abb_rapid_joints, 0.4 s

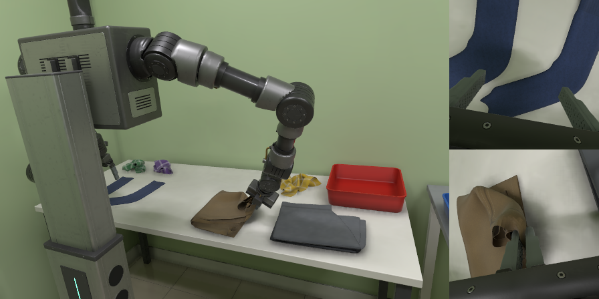R joints 36 66 -106 92 9 0 -74, 365 -390 48, 43 45 -78, 0 -87 -50, 7. L joints -12 7 -3 119 67 -95 -61, 341 347 114, 25 0 -97, 0 -100 0, 110. Torso joints 931. Base. Camera -682 -768 636, 86 41 -30, 40 -91 -8
T_ROB_R: MoveAbsJ [35.7,65.5,-105.8,92.3,9.4,0.3,-73.7], vmax, fine, tool0;
T_ROB_R: g_MoveTo 7.0;
T_ROB_L: MoveAbsJ [-11.8,6.9,-3.5,119.1,67.3,-95.2,-61.0], vmax, fine, tool0;
T_ROB_L: g_MoveTo 110.0;
Set_torso [931.2];
Set_base [0.0,0.0,0.0];

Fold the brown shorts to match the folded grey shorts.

T_ROB_R: MoveAbsJ [35.7,65.6,-105.7,92.5,9.3,0.2,-73.6], vmax, fine, tool0;
T_ROB_R: g_MoveTo 35.0;
Set_base [0.1,0.0,0.0];
